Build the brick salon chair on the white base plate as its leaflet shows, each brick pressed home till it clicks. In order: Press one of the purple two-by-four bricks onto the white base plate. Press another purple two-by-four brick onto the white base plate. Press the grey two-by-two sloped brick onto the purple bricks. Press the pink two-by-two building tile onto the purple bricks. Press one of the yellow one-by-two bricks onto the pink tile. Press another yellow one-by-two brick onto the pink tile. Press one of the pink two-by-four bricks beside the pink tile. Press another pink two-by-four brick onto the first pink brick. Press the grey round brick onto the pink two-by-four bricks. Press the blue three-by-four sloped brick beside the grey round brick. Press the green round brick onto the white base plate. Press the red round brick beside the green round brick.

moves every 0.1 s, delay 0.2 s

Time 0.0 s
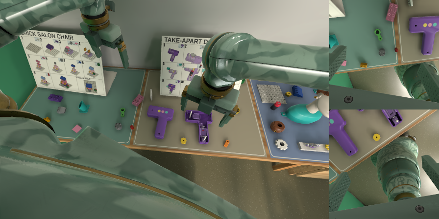C559 R530599304500600500588500453110e595536273 L456591355500600500588500453110e395547318 E528559

hold
R503497498 L503496498
R509493497 L508490495
R519486493 L517480491
R530479489 L526470487
R537474487 L531463484
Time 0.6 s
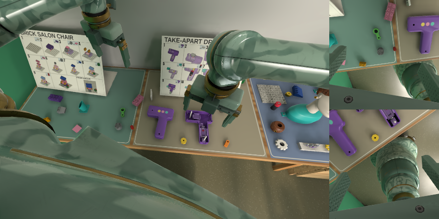C559 R533597304500600500588500453110e597535272 L459589354500600500588500453110e396547319 E528559

R540471486 L533460482
R541470485e530483469 L534459482e526473520
R541470485e528485467 L534459482e525463517
R541471486e525485466 L533460482e524458513
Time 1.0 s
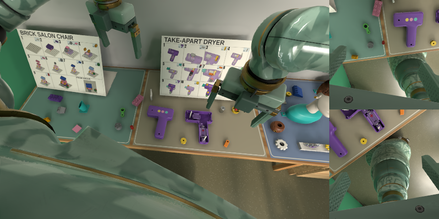C559 R548586298500600501588501453110e609528262 L471573347500600500588500453110e404543326 E528559

R541471486e513490481 L532461483e525457509
R541471485e520486464 L526467486e522465505
R541470485e518483461 L518477490e516479503
R541470485e515484461 L510487494
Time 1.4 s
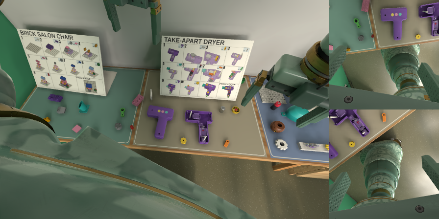C559 R565573292500600500588500453110e620522248 L485556340499600500588501453110e415525332 E528559

R540471486499500499500e512489465
R539471486e509491468
R538472487
R532477489 L500499500
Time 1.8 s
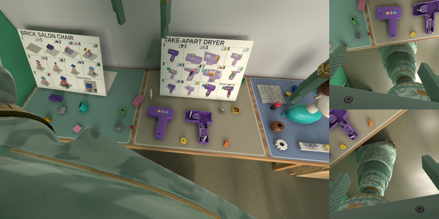C559 R582561286500600501588501453110e627517231 L489552338500600500588500453110e420519333 E528559

R522484492
R512491496
R505496499
hold
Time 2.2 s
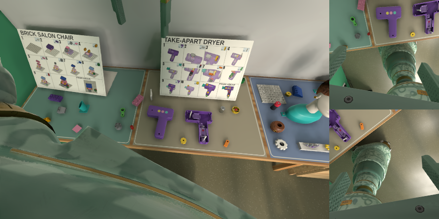C559 R594552282500600501588501453110e629514221 L489552338500600500588500453110e420520333 E528559

hold
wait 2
R499501500
R500505500e500501500 L500504500e498498498
R500511500e499504499 L500512500e496499497
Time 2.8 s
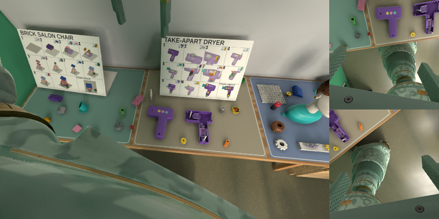C559 R595552282500600500588500453110e629514220 L489552338500600500588500453110e420520333 E528559

R500518500499500500500e500510499 L500519500e496505497
R500524500e501516500 L500524501e497511499
R500527501e502518499 L500526501e497514500
R500525500e502518499 L500525500e498516501
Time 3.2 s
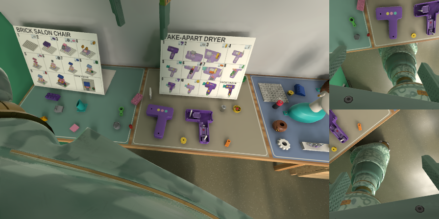C559 R594553281500600499588499453110e628510219 L488553337500600500588500453110e418514331 E528559

R500523499e502519500 L500523499e499517501
R500522499e503520500 L500522499e499517502
R500519500e502518501 L500519500e499516502
R500519500e502517501 L500519500e499516502
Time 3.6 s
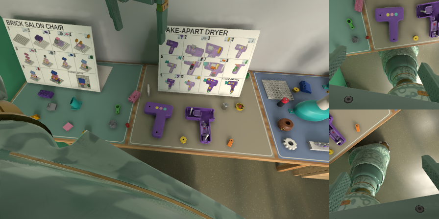C559 R593554278500600499588499453110e628509216 L487554334500600500588500453110e416512328 E528559

R499519499e502518501 L500519499e499516502
R499520499e503519500 L500520499e499517502
R500519499e502518500 L500519499e499517502
R500514499e502516500 L499514499e499515501
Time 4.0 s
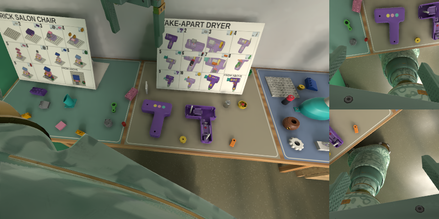C559 R591554275500600499588499453110e627508213 L485554332500600500588500453110e414510326 E528559

R499507499e501509499 L499507498e499507500
R499501499501500500500e500501498 L499501498e499500498
hold
hold
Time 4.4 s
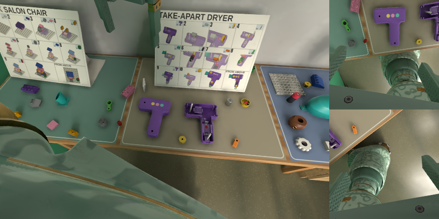C559 R590551272500600499588500453110e626506210 L484551328500600500588500453110e412508323 E528559

hold
hold
R499500499 E491500
E468499
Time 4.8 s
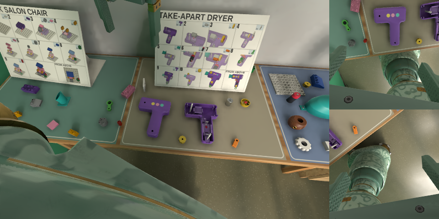C559 R590551272500600500588500453110e626506210 L484551328500600500588500453110e412507323 E528559

E435497
E405496
E389496
E392496
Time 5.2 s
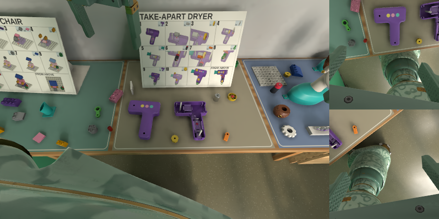C558 R582551285500600500595500468110e628506230 L469551324500600500595500467110e399508308 E519558

E416497
hold
hold
hold
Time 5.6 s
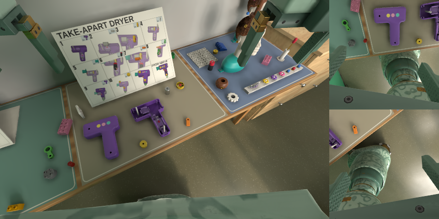C557 R553552314500600500600500510110e618506282 L434552302500600500600500510110e377508259 E494557

hold
hold
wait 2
B501501500
B504504502
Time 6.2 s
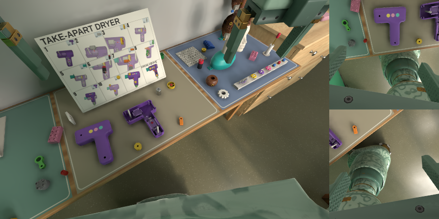C557 R549552316500600500599500514110e616506288 L431552299500600500599500514110e376508253 E491557

B509509505
B514515509
B519519511
B522522512
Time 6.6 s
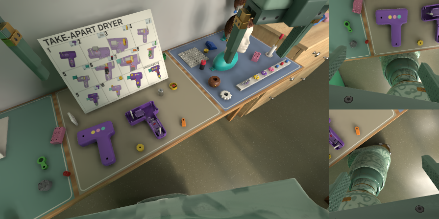C557 R549552316500600500599500515110e616507287 L431551299500600500599500514110e377508253 E491557

B523524513
B524525514
B524525514
B522523513
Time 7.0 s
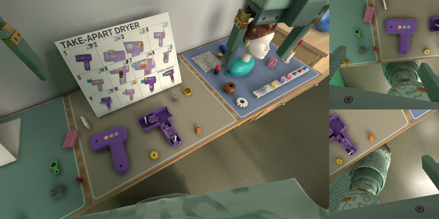C557 R549552316500600500599500514110e617506286 L431552299500600500599500514110e378508252 E491557

B518519510
B514514508
B509509505
hold
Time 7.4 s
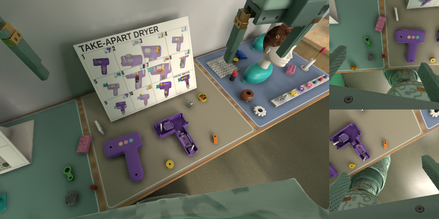C557 R550552316500600500599500514110e617506287 L431552299500600500599500514110e377508252 E491557

hold
hold
hold
hold
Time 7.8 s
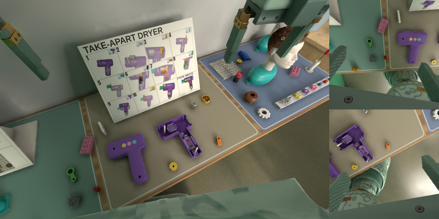C557 R549552316500600500599500514110e616506288 L431552299500600500599500514110e376508253 E491557

L493504496500500500472
L486509491500499500500
L474517484
L463523478500498500500
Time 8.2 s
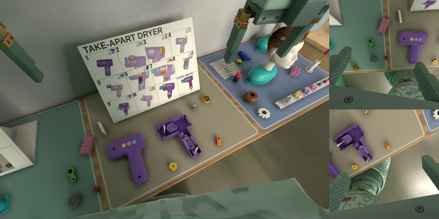C557 R549552316500600500599500514110e616506288 L429553298500600500599500514083e375509252 E491557

L458527475500498500500
L458527474500498500500
L457528474500498500500
L457528475499498501500
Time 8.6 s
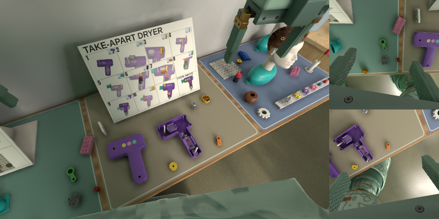C557 R549552316500600500599500514110e616507288 L414563289500600500599500517082e367520238 E491557

L457528475499498501500
L457528475500497501500
L456528474
L456528474499498500500e510529460
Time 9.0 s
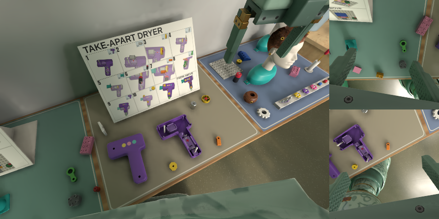C557 R549552316500600500599500514110e616507288 L395575279501600500598499520082e364534217 E491557

L457528474499498500500
L457528475500498501500
L456528475500497501500
L456528474e515525477
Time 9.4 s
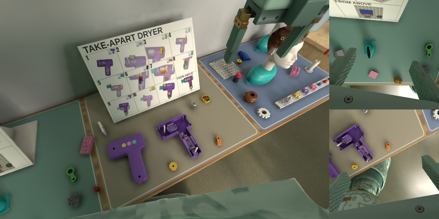C557 R549552316500600500599500514110e616506288 L377587268501600500597499523082e368547200 E491557

L456528475500498501500e515527483
L457528475500498501500e514526488
L457527475500498501500e512523493
L456528475500497501500e511523497
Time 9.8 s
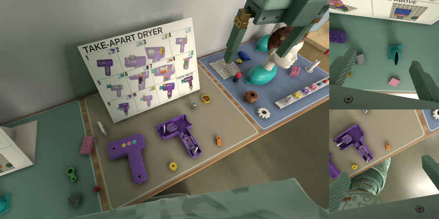C557 R549552316500600500599500514110e616507288 L358599258501600500596499527082e374557189 E491557

L456528475e509522502
L458529476500498501500e507519504
L465534480500498501500e504513505
L473538484e503512506
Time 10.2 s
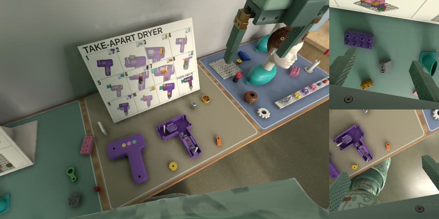C557 R549552316500600500599500514110e616507288 L340611247501600500596499530082e379567187 E491557

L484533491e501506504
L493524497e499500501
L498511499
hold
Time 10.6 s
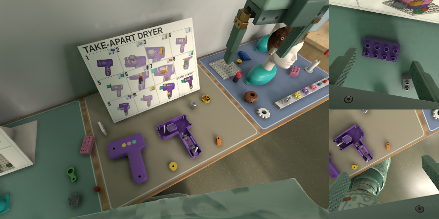C557 R549552316500600500599500514110e616507288 L331626242501600500595499531082e380572189 E491557

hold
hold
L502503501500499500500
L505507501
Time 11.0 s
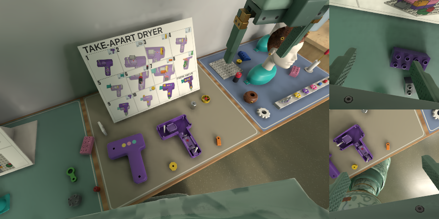C557 R549552316500600500599500514110e616506288 L330627242500600500595500531082e380571189 E491557

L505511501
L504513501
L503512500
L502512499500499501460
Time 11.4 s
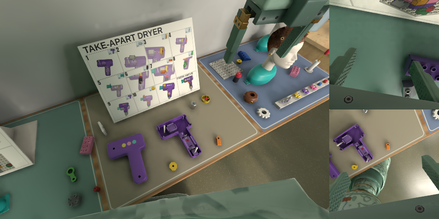C557 R549552316500600500599500514110e616506288 L332631242500600500595500532082e381572189 E491557

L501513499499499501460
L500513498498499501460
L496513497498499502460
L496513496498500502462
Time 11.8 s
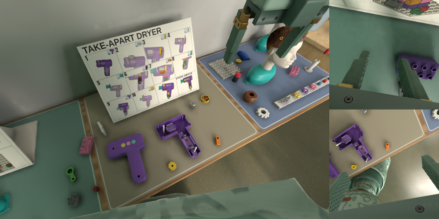C557 R549552316500600500599500514110e614507288 L332631243502600501595498532038e380573189 E491557

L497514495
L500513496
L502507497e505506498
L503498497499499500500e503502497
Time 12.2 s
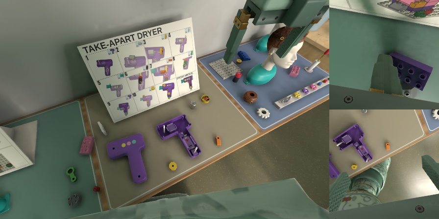C557 R549552316500600500599500514110e615507288 L331631243500600501595500532000e380572190 E491557

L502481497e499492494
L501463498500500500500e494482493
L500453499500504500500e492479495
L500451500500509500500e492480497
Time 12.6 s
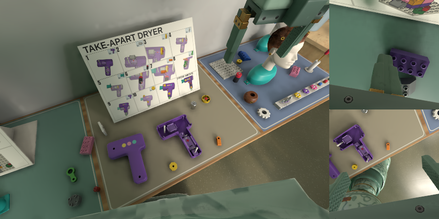C557 R549552316500600500599500514110e616506288 L332626242500600500595500532000e381572188 E491557

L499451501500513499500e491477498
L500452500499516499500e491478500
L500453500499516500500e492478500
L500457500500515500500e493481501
